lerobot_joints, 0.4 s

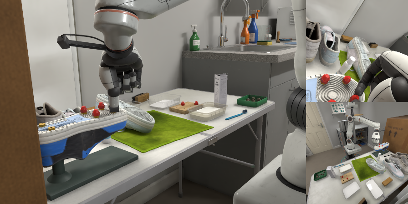R joints -50 5 107 -73 90 82, 495 267 859, 10 -8 -99, 74 -67 13, 2, tips 24 49 155, 26 81 157, 9 64 89, -15 61 80, -32 59 73. Torso joints 282. Base. Camera -112 767 1072, 66 -71 -24, -74 -67 -3
{"j1.pos": -50.3, "j2.pos": 5.1, "j3.pos": 107.2, "j4.pos": -72.6, "j5.pos": 89.8, "j6.pos": 81.5, "grip.pos": 1, "thumb_x.pos": 24.5, "thumb_y.pos": 48.8, "thumb_z.pos": 154.9, "index_x.pos": 25.7, "index_y.pos": 80.6, "index_z.pos": 156.8, "middle_x.pos": 9.1, "middle_y.pos": 63.6, "middle_z.pos": 89.4, "ring_x.pos": -14.7, "ring_y.pos": 61.0, "ring_z.pos": 79.8, "little_x.pos": -31.6, "little_y.pos": 59.0, "little_z.pos": 72.9, "t1.pos": 282.1, "forward.pos": 0.0, "left.pos": 0.0, "turn_left.pos": 0.0}

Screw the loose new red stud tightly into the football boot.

{"j1.pos": -49.9, "j2.pos": 15.0, "j3.pos": 95.0, "j4.pos": -75.7, "j5.pos": 110.4, "j6.pos": 84.4, "grip.pos": 0, "thumb_x.pos": 26.1, "thumb_y.pos": 57.3, "thumb_z.pos": 151.4, "index_x.pos": 26.9, "index_y.pos": 72.3, "index_z.pos": 152.5, "middle_x.pos": 9.1, "middle_y.pos": 63.6, "middle_z.pos": 89.4, "ring_x.pos": -15.0, "ring_y.pos": 61.3, "ring_z.pos": 79.3, "little_x.pos": -31.0, "little_y.pos": 59.0, "little_z.pos": 72.9, "t1.pos": 282.1, "forward.pos": 0.1, "left.pos": 0.0, "turn_left.pos": 0.0}
